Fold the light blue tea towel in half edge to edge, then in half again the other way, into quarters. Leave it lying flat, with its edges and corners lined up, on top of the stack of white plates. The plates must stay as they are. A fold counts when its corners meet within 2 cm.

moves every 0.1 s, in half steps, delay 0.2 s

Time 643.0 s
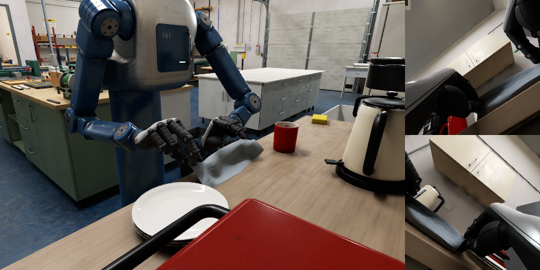C519 R494572408567542440532409472000t523552678i535570678m512571678r485561579l469560572e369578534 L535573451573503432498600502000t529440677i533419677m511432677r486439580l469441573e562570576

R488510508485490480500e519506500 L491506510
R487510506487490481500e509506489 L488504508
R487512506488492483500e497508480 L489506510
R488512508488492485500e489508474 L489510512e486512515
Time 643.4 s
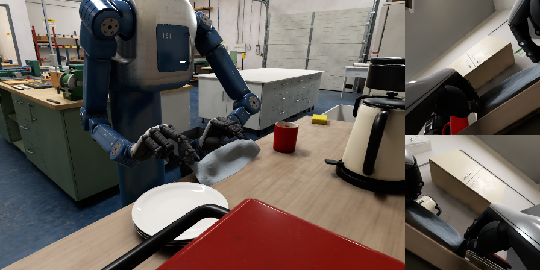C519 R492573411577524440519403485000t523551678i535570678m512571678r485561579l469560572e375578537 L533574453573502432499600501000t529440677i533419677m511432677r486439580l469441573e560571577

R492516509489492487500e490508472 L489514512e478518522
R494514506492494488500e495506472 L491514510e477516520
R495510504496496493500e498506482 L494508506e487510511
Re499502490
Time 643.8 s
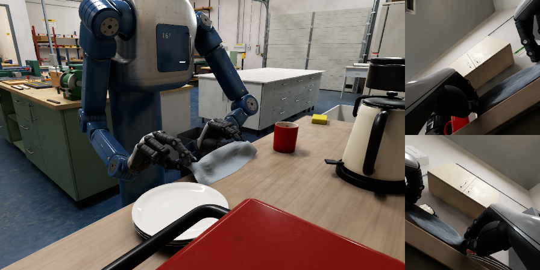C519 R490575412582511443509401494000t523552678i535570678m512571678r485561579l469560572e373580533 L531576455573502432499600501000t529440677i533419677m511432677r486439580l469441573e557574580

hold
hold
hold
hold
